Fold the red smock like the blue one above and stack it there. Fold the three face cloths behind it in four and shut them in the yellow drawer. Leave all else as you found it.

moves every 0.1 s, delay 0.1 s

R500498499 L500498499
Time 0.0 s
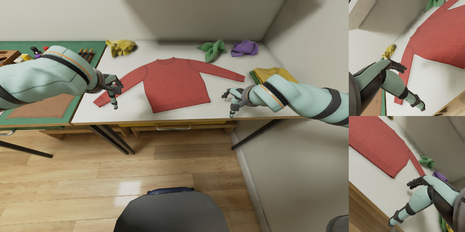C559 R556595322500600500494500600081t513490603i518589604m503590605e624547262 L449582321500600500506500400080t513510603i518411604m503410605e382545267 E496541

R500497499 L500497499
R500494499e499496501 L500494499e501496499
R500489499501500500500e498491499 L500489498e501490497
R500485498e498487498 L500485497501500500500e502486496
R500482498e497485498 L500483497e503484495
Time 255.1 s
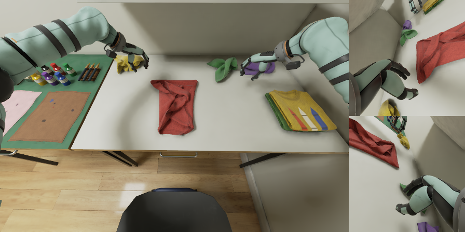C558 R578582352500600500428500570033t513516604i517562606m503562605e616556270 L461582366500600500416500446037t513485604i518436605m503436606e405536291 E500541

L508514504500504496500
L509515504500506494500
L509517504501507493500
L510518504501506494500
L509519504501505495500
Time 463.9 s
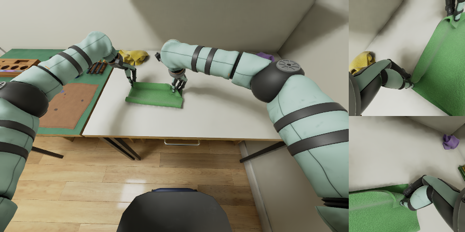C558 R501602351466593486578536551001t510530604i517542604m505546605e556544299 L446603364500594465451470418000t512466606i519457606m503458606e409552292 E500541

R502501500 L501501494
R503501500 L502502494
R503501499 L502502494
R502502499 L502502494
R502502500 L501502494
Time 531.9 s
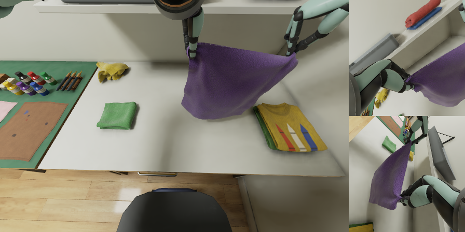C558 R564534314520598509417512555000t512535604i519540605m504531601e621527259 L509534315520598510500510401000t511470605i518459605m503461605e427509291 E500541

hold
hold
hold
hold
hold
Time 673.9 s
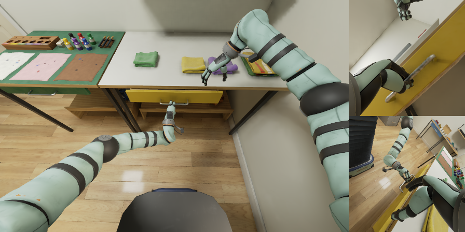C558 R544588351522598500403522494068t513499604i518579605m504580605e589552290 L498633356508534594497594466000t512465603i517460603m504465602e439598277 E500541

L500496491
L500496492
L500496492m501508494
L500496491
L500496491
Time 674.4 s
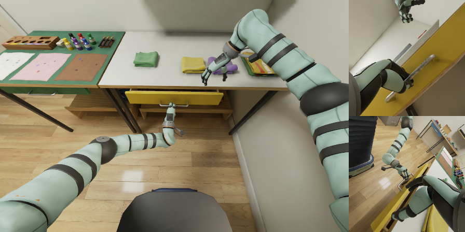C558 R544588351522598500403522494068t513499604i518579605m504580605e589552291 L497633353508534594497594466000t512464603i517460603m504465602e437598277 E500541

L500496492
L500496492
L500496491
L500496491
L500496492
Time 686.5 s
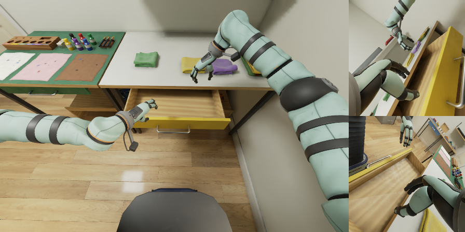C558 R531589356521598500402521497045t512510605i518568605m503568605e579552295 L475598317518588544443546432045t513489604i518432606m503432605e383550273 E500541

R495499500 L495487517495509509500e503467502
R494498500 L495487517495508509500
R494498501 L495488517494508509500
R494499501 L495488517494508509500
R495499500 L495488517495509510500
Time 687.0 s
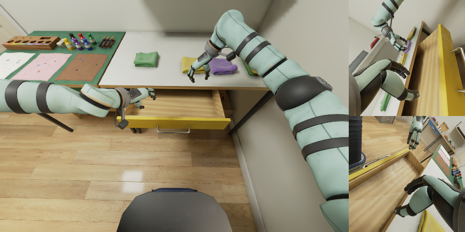C558 R528589357521598500402521498045t512510605i518568605m503568605e576552296 L471593327508594532425527439045t513489604i518432606m503432605e385531274 E500541

R495499500500501500500 L495488516495509510500
R495499500 L495488516494508510500
R495499500 L495488518495508510500e529467509
R495499501 L496489520496508509500e525480510
R494499501501501501500 L497492521495509509500e518498513
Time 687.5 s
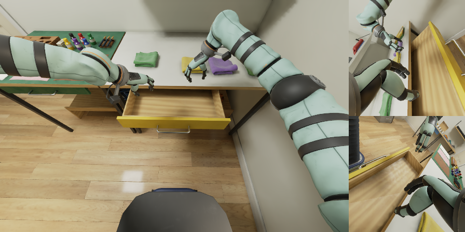C558 R524590358521598499402521499045t512510605i518568605m503568605e571552297 L467587338494597522412505452045t513489604i518432606m503432605e398510278 E500541

R494498500 L499496523496511508500
R494499500 L500500524497512506500
R494499501 L500501527497512505500
R495499501 L500503528498512505500
R495498500 L501504529498513505500
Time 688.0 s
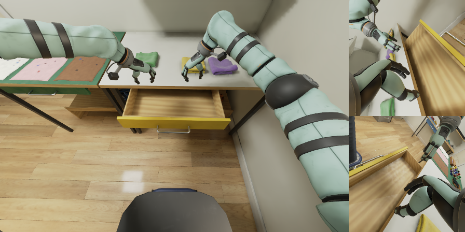C558 R521590359520598500402520500045t512510605i518568605m503568605e569552297 L467587352487598518405492471045t513489604i518432606m503432605e403519285 E500541

R495498499500501500500 L501503529498513505500
R495499500 L501502528499512505500
R495499500 L501502526499511505500
R496498499 L501502522499509505500e539527515
R497498499 L501502517500507504500e537525512
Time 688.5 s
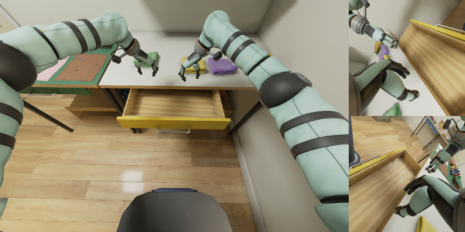C558 R518590360520598500402520500045t512510605i518568605m503568605e565551298 L467589369482597517402482496045t513489604i518432606m503432605e423535297 E500541

L500502508
L500499501
hold
hold
R500499498 L499498498500500500500
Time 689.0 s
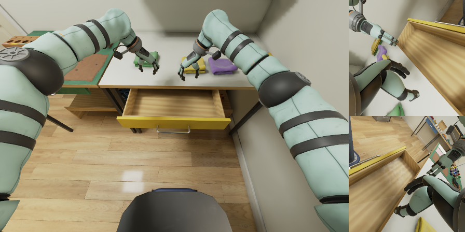C558 R518590360520598500402520501045t512510605i518568605m503568605e564551298 L467590372481596518402480499045t513489604i518432606m503432605e427537298 E500541

hold
L500499498
R500499497
hold
hold
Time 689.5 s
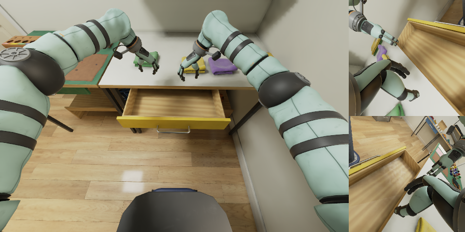C558 R517590360520598500402520500045t512510605i518568605m503568605e564551298 L467590372481597518402480499045t513489604i518432606m503432605e428537298 E500541

hold
B503500500
B510500500
B520500500
B531500500
R500501502 B539500500
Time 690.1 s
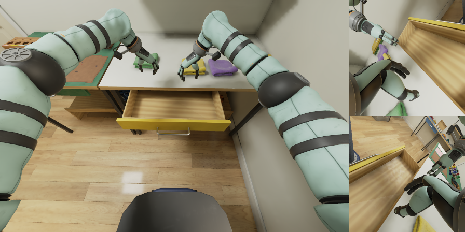C558 R517590361520598500402520501045t512510605i518568605m503568605e564551300 L467590373481596518402480499045t513489604i518432606m503432605e428538300 E500541

B545500500
B549500500
B551500500
B550500500
B547500500
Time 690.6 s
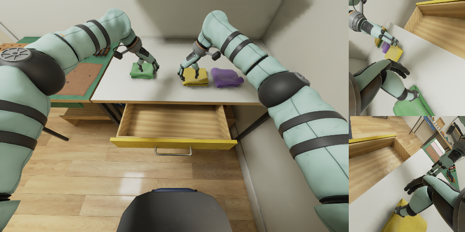C558 R517590360520598500402520501045t512510605i518568605m503568605e564551298 L467590372481597517402480499045t513489604i518432606m503432605e428537298 E500541

B540500500
B532499500
B523499500
B513500500
L500497495
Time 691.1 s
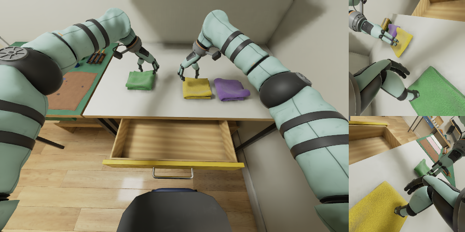C558 R517590359520598499402520501045t512510605i518568605m503568605e565551297 L467590371481597517402480499045t513489604i518432606m503432605e427537297 E500541

hold
hold
hold
hold
hold
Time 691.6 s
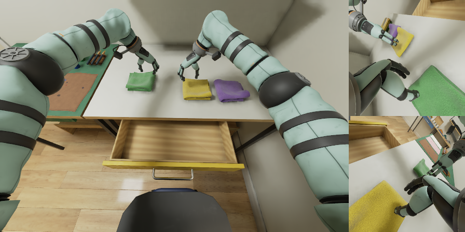C558 R517590360520598500402520501045t512510605i518568605m503568605e564551298 L467590372481597518402480499045t513489604i518432606m503432605e427537299 E500541

hold
hold
R500503497 L500503497
R500508498 L500508498
R499511498 L501511498
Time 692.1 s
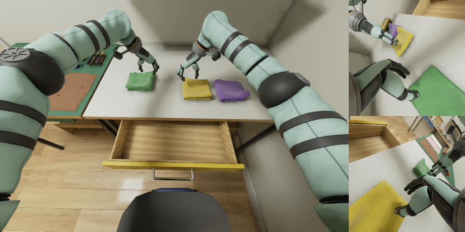C558 R517591360520598500402520501045t512510605i518568605m503568605e564551298 L467591372481597518402480499045t513489604i518432606m503432605e427538298 E500541

R498512498 L501513498e505515500
R498514497 L500514497
R499514497 L500514497
R499513497 L500514498
R499513497 L500513498
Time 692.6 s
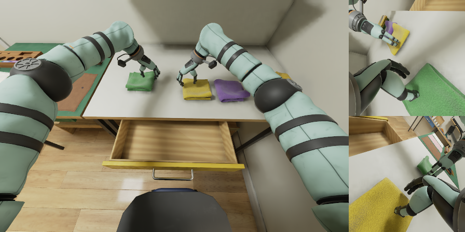C558 R516599360520598500402520501045t512510605i518568605m503568605e564556297 L467599372481597517402480499045t513489604i518432606m503432605e428543298 E500541

R499511498 L501512497
R499508498 L501509497501500500500
R500504497
hold
L500498498
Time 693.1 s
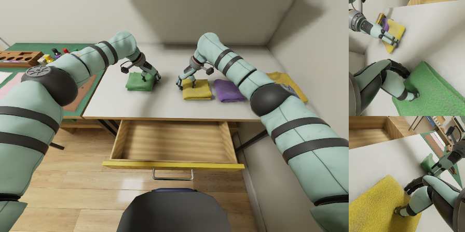C558 R516605359520598500402520501045t512510605i517568605m503568605e563559297 L468605372481596518402480499045t513489604i518432606m503432605e428547298 E500541

R500499498
hold
Rt501501499
hold
R501497498 L500498496
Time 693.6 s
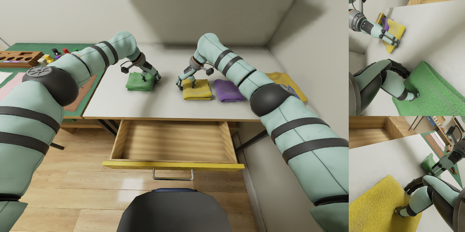C558 R516605359520598500402520501045t512510604i517568605m503568605e563559297 L468605372481596518402480499045t513489604i518432606m503432605e429547298 E500541

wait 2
Lt499501501
Rt501500501
hold
L500499498
R501500498 L499501498
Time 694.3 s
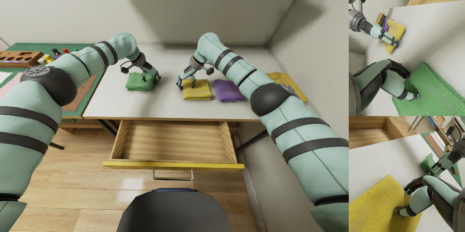C558 R516605359520598500402520501045t513511605i517568605m503568605e563559297 L468605372481596518402480499046t512490605i518432606m503432605e428547298 E500541

R501501498 L499502498t500500499
Rt500499500 L499502498t501500499
R500500498 L499504498
L499504499
R501500499 Lt501499500
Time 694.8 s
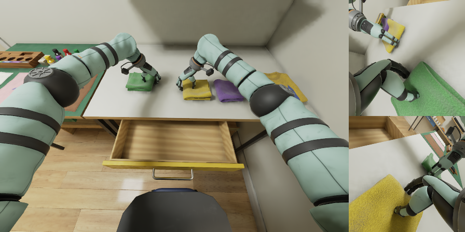C558 R516606360520598500402520501045t513510605i517568605m503568605e563559298 L467606372481597518402481499046t512491604i518433605m503432605e428548299 E500541

Li500499500
Lt501498500
hold
Rt500501500
Rt500505500i500495500m500495500 Lt501494500i500505500m500505500
R500500499
Ri500495500 Lm500505500
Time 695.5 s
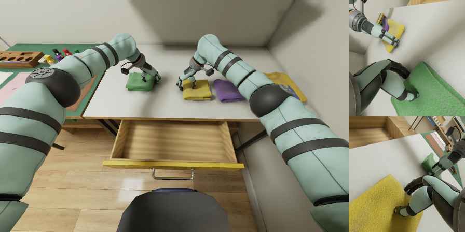C558 R516606360520598500402520501042t513512605i517567605m503566605e562559298 L468606372482597518402482499043t512489604i518433605m503434606e429548299 E500541

R500500499t500505500i500495500m500495500 L498502498t500495500i500505500m500506500
Ri500495500m500495500 L498502498m500506500
R500500499i500495500 Li500504500m500506500
Rt500506500i500494500m500495500 L499503498t500495500i500504500m500506500
R500501498i500494500m500495500 Li500504500m500506500
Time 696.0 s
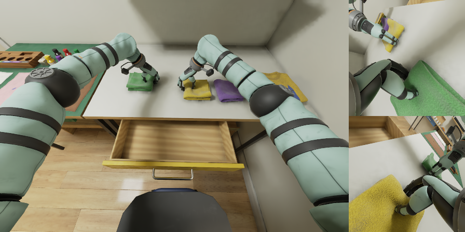C558 R516606360520598500402520501034t513513605i517560606m503560605e562559298 L467606372481596518402481499033t512486605i518438605m503442606e429548299 E500541

Ri500494500m500495500 Li500504501m500506500
R500501499t500502499i500494500m500495500 Lt501494500i500504501m500506500
Ri500493500m500495500 Li500504501m500506500
Ri500493500m500495500 Lt501493500i500507500m500506500
R501502499t500502500i500492499m500494500 L499503499t501498499i500507499m500507499
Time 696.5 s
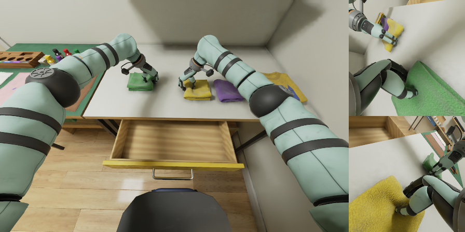C558 R516607360520598500402520501027t512513605i517552606m503553606e562560298 L467607372481596518402481499025t512484605i517444606m503450606e429548299 E500541

Ri500492499m500494500 Li500508499m500507499
Ri500492499m500494499 Li500507499m500507499
Ri500493499m500494499 Lm501506499
R501501499i500493499m500494500 Li500505500m501506499
Ri500493498m501494500 Lt501498500i500505500m501506499
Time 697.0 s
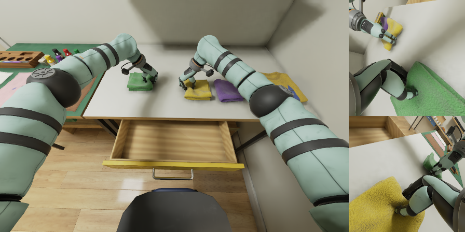C558 R516607360520598500402520501022t512511605i518545606m503546605e563560298 L467607373480596518402480499018t512486604i517452605m503457606e429549299 E500541

R501501499m501494500 L499502498i500505500
Rt501510499i499494498m501497498 Li500506499m500504499
Rt502523496i498489495m500494496 Li500506498
Rt503534491i497483491m500491494 Lt501494500i500503499m500502499
Rt503537489i497481489m501490494 Lt501483498i499508497m500505497
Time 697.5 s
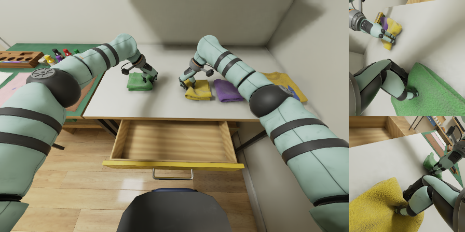C558 R516607360520598500402520501015t512513605i519539604m503541605e562560297 L467607372480596518402480499016t512487604i518458605m504460606e429549299 E500541

Rm502490495 L499502499t502472494i499514494m501509495
Rt503535488i496482489 Lt503465489i498519490m501511493
Rt504535488i497481489m503489495 L500503498t504467489i499517491m502510494
Lt504467489i499516491
Rt504535488
R500502499t504536488 Lt504467488i498517490
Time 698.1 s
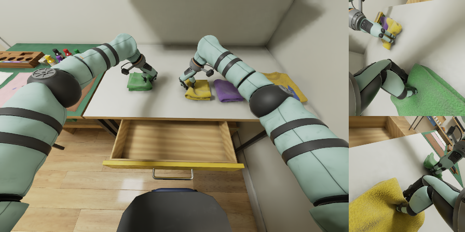C558 R516607360520598500402520501010t512516605i518539605m503539605e562560298 L467607373480596518402480499006t512482604i517463604m503462605e430549299 E500541

L500502498t504466488
hold
R500501499m502489494 L501503498
Lt504466487
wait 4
R501502499 L501502498
hold
hold
R501500499 L500500498
R501497499 L500498498
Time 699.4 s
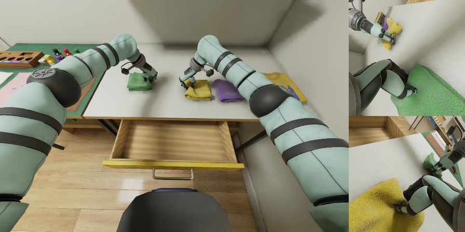C558 R516607360521598500402521501010t512516605i518539605m503539606e563560298 L467607373480596518402480499006t512481604i517463604m503462605e430549299 E500541

R502495499 L500495498
R502493499 L499493497
R502490498 L498491497
R502489497500500501500 L498490496
R502490497 L499490496
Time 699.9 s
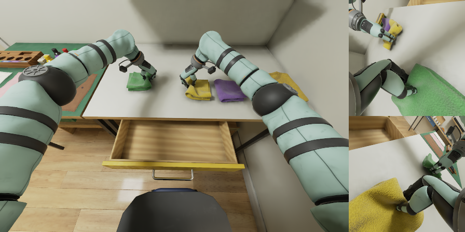C558 R517603359520598500402520500010t513517605i518540605m503539606e564558297 L466603372481596518402480499006t512481604i517463604m503462605e427546298 E500541

R503491498t503535487 L498490497499499500500
R503491498500501499500 L498491497499499501500
R502491498500501497500 L498491497500500503500
R502491498500500496500 L498490497500500504500
R502490498500499496500 L498490497499499504500
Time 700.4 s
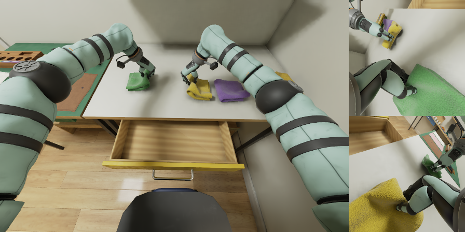C558 R519599359523597500403523501010t512517605i518540605m503539606e565555297 L465598372477596517403477498006t512481604i517463604m503462605e427543298 E500541

R502491498500500496500 L498492497499499504500
R503492498500500496500 L498492497499500504500
R502492498500500497500 L498493497499500503500t504466487
R502494498500500498500 L499494497500499502500
hold
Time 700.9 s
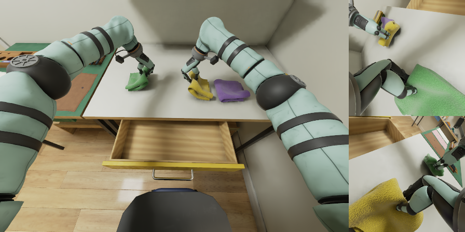C558 R520595359528596500404528501010t513517605i518540605m503539606e564553298 L464595371472595515404472498006t512481604i517463604m503462605e428541298 E500541

hold
hold
L500498498
hold
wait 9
R502494497500500499500 L498495497500500501500
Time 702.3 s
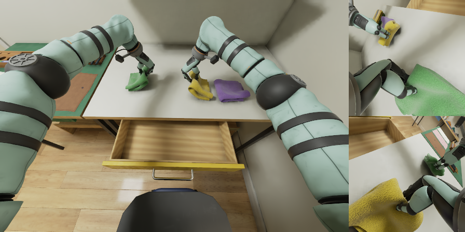C558 R520595360529596500404529501010t513517605i518540605m503539606e564552298 L464595371471594515404471498006t512481604i517463604m503462605e428541298 E500541

R503491497500500498500 L497491496500500502500
R503489497501500497500 L496489496499500502500
R504488497501500497500 L496488496499500503500
R505487497500500497500 L496487495499500503500
R505487497499500497500 L495486495499500503500
